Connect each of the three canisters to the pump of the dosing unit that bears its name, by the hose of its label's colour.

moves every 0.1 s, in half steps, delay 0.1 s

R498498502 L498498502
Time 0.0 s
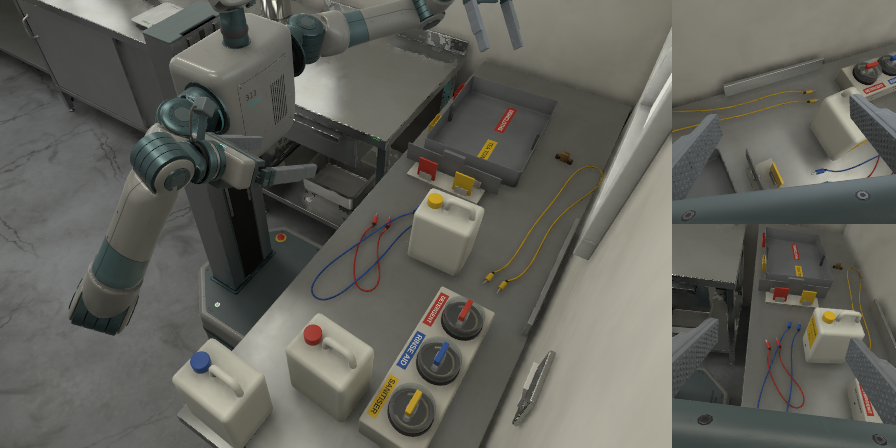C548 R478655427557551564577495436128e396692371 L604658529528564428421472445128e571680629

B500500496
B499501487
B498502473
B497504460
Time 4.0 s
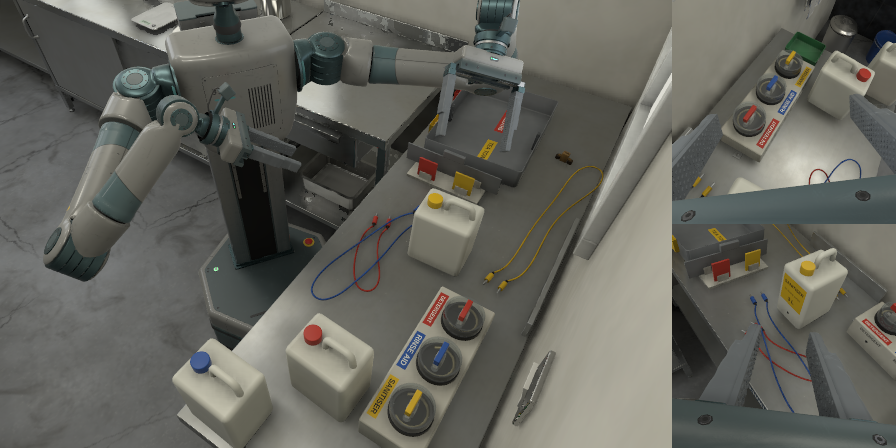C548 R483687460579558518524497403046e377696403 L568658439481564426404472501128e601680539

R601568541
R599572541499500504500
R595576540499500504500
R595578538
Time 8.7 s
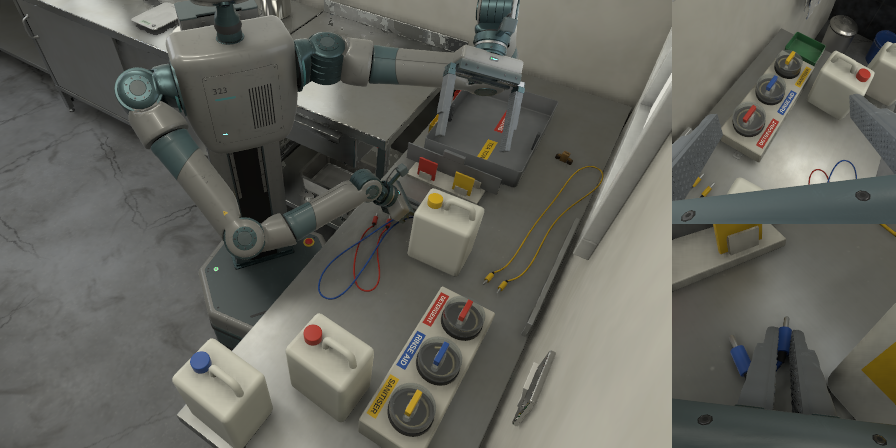C548 R571770493574564518524500403012e443739447 L568658439481564425404472501128e601680539

R454422496500504500500e488476465
R427420488500506500500
R411432465500510500500
R409446438500514500500
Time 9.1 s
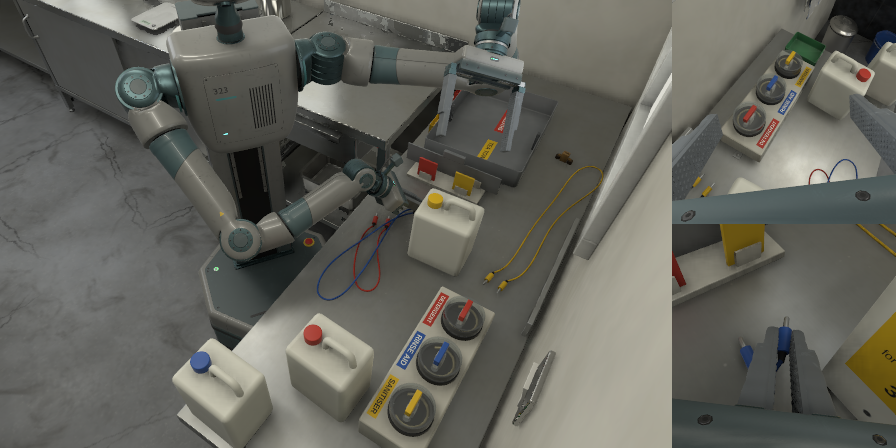C548 R562758492575564516521500402012e438736440 L568658439481564425404472501128e601680539

R418462411500516500500
R426474396500516500500
R432480387500516500500
R436484386500518500500
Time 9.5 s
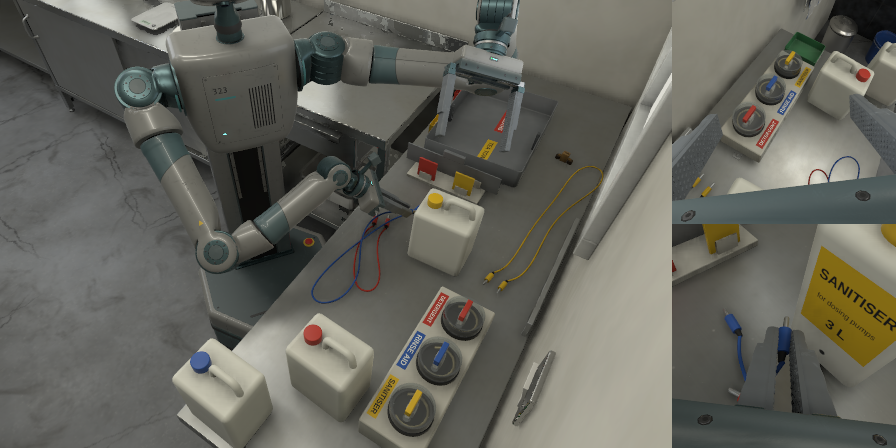C548 R548752476576564509512501401012e424736430 L568658439481564425404472501128e601680539

R441486383500520500500
R445492379500522502500e428486457
R452498374500522502500e433486464
R459502371500524500500e438488471
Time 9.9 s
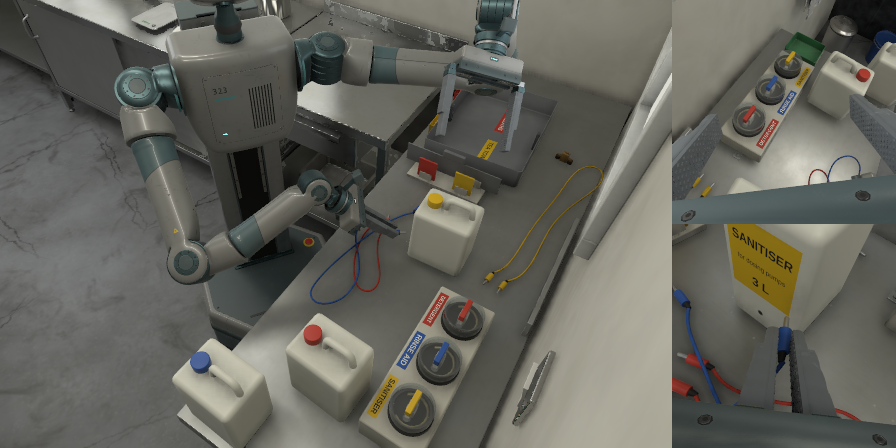C548 R538750455576565500499501400012e411734423 L568658439481564425404472501128e601680539

R465510372500526500500e444496481
R469514371498530500500e454500486
R471518371498530500500
R473518370498532500500
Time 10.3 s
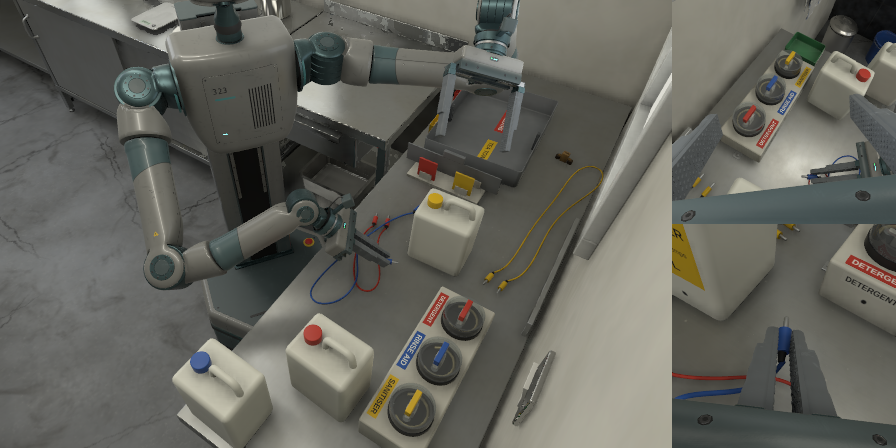C548 R532752432575565488483501401012e402734420 L568658439481564425404472501128e601680539

R474520368500532500500
R475522370498534500500
R477526370498538500500
R482528377498540500500e505508507
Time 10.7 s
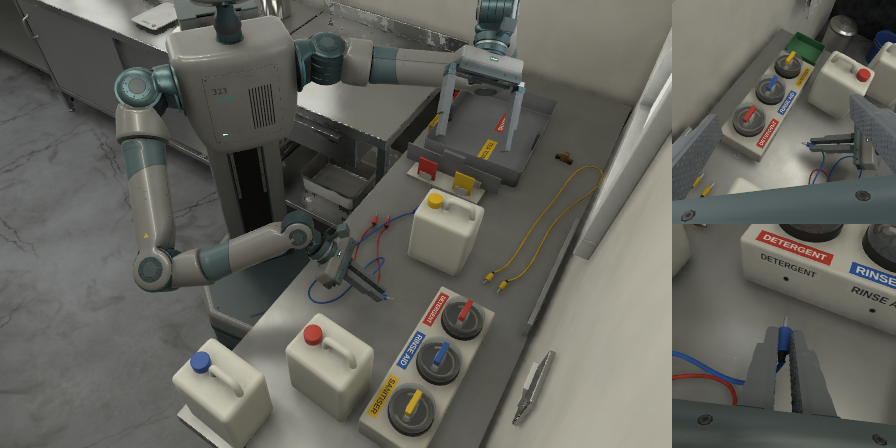C548 R528756408571565473464501407012e398735420 L568658439481564425404472501128e601680539

R494528391498536500500
R509526410498528500500
R523522435
R528516456500508500500
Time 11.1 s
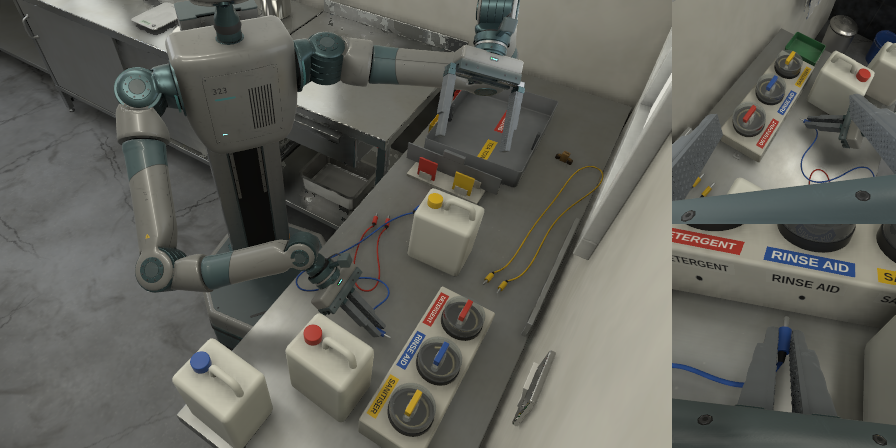C548 R527762389564565459446500416012e402735421 L568658439481564425404472501128e601680539

R520506479
R509500493
hold
hold
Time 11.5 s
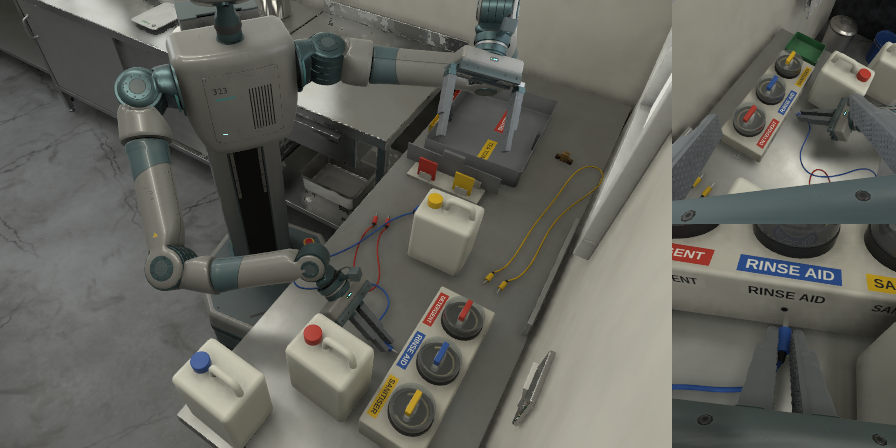C548 R531763385563565458444500417012e405735422 L568658439481564425404472501128e601680539

hold
R499496504
R501496504498500500500
R504496503
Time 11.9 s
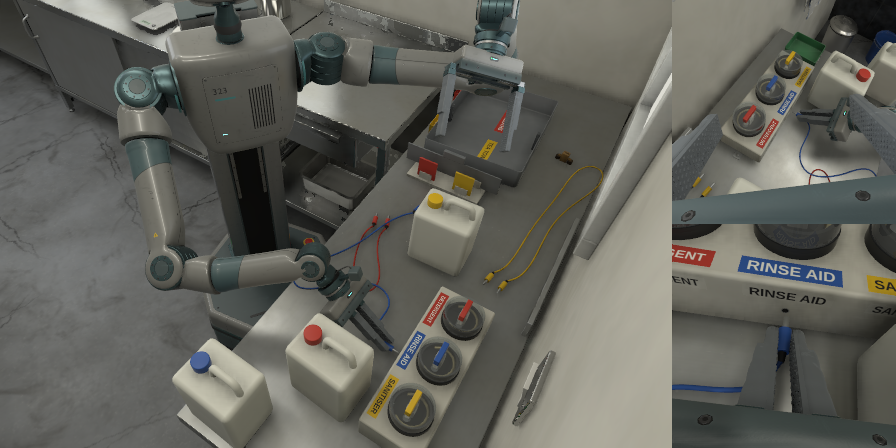C548 R531763385563565458444500417012e405735422 L568658439481564425404472501128e601680539

R504496499
R507498495
R509496493
R509496493
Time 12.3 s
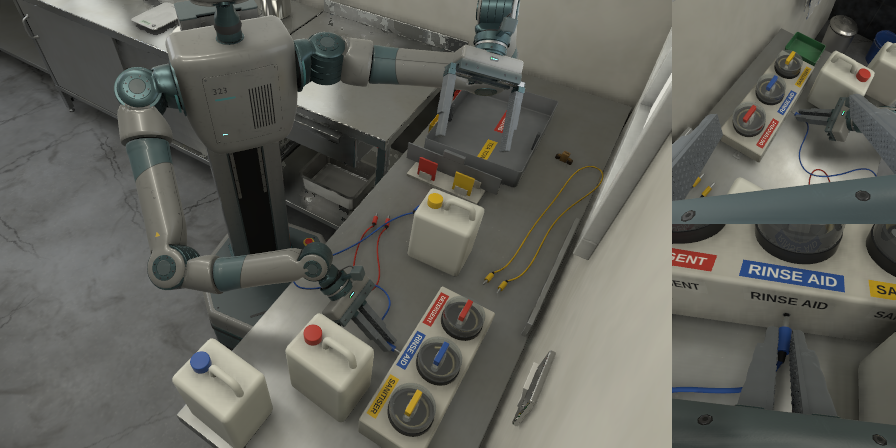C548 R533763384563565457444500417012e407734422 L568658439481564425404472501128e601680539

R509496493
hold
hold
hold
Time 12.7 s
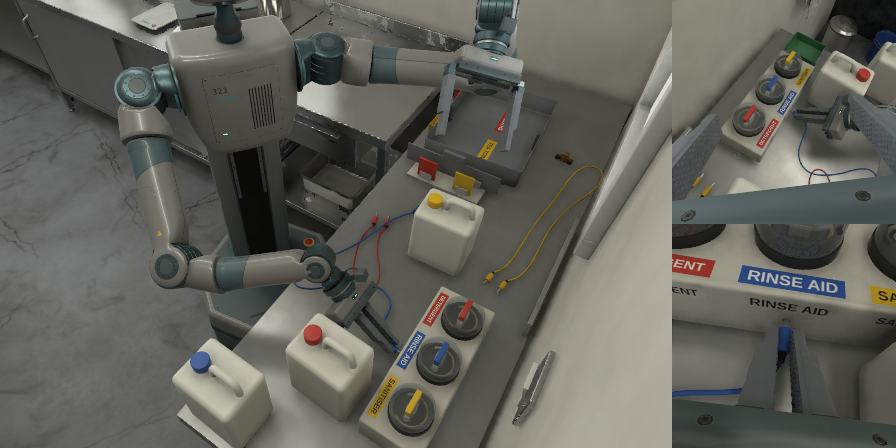C548 R534763384563565458445500417012e408734422 L568658439481564425404472501128e601680539

R500498498498502498500
hold
hold
hold
R509496493
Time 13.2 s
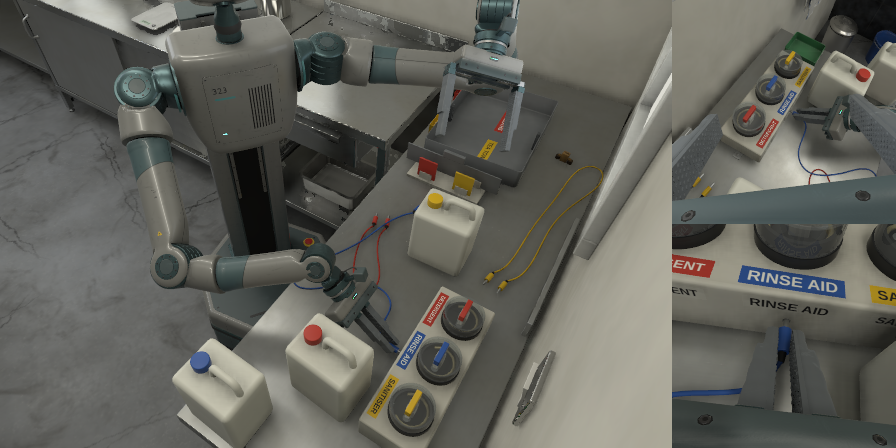C548 R534763384563564457444500417012e408734422 L568658439481564425404472501128e601680539

R516496489498500498500
R521494485
R521494483497500493500
R521492483495500493500
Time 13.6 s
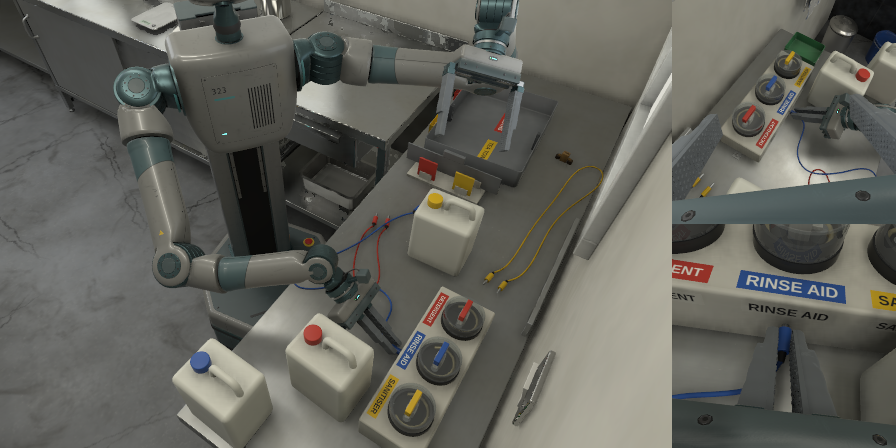C548 R535763383563565458444500417012e410733422 L568658439481564425404472501128e600680539

R525492482
R528490478493500491500
R530490479
hold
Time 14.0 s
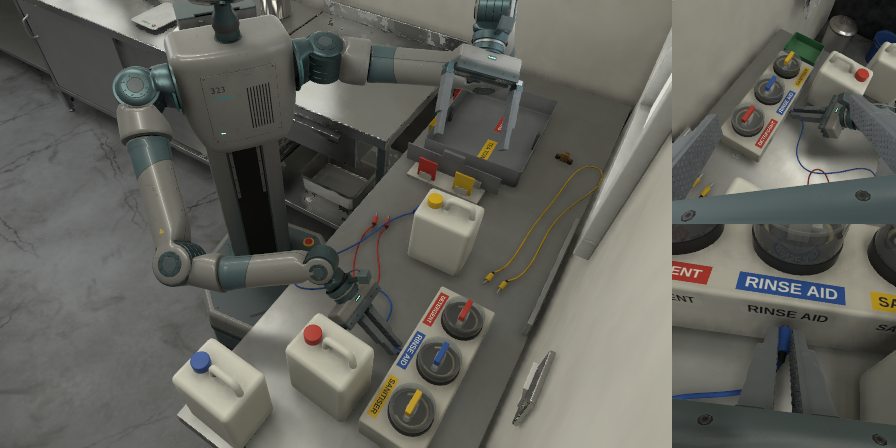C548 R536763382564564458445500417012e410733422 L567658439481564425404473501128e600681539

hold
R523490484
hold
hold
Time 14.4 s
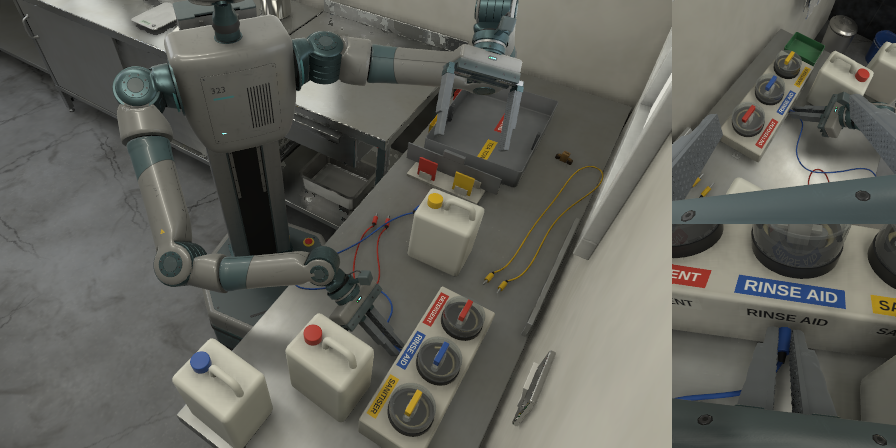C548 R536763382564564458444500417012e411733422 L568658439481564425404473501128e600681539

R518492487495502493500
R512494492497502495500
R505494497498500498500
R500496500498500500500
R495498503500500500500
